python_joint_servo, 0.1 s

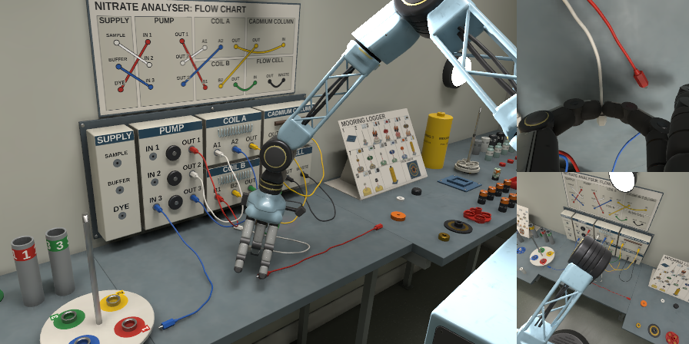R joints 29 54 35 107 -43 27 -98, 721 18 41, 10 15 -98, -65 76 5, 0, tips 0 -14 157, 30 116 164, 0 9 160, -30 120 161. Torso joints 521. Base. Camera 13 701 652, 67 -65 -37, -68 -73 3
arm.servo_j([0.498, 0.935, 0.604, 1.868, -0.756, 0.465, -1.717])
arm.gripper.move(0.000)
arm.move_thumb(0.000, -0.014, 0.157)
arm.move_index(0.030, 0.116, 0.164)
arm.move_middle(0.000, 0.009, 0.160)
arm.move_ring(-0.030, 0.120, 0.161)
torso.move(0.521)
base.move(0.000, 0.000, 0.000)

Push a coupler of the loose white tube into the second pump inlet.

arm.servo_j([0.496, 0.921, 0.608, 1.881, -0.753, 0.464, -1.710])
arm.move_thumb(0.000, -0.012, 0.157)
arm.move_index(0.030, 0.119, 0.161)
arm.move_middle(0.000, 0.004, 0.158)
